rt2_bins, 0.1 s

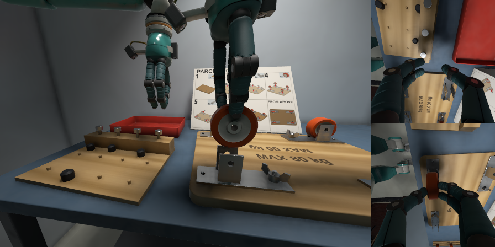R 377 -32 143, 0 -9 -100, 100 0 1, 19, tips 0 -19 145, 12 17 146, -12 17 147. L 509 115 134, 0 1 -100, 100 1 0, 34, tips 0 26 146, 12 -25 147, -12 -25 147. Base. Camera 191 12 159, 96 12 -25, 13 -99 0

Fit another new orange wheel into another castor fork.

0 128 128 126 128 128 128 246 128 128 128 128 128 128 128 128 128 128 128 128 128 128 128 186 128 128 128 128 128 128 128 128 128 128 128 128
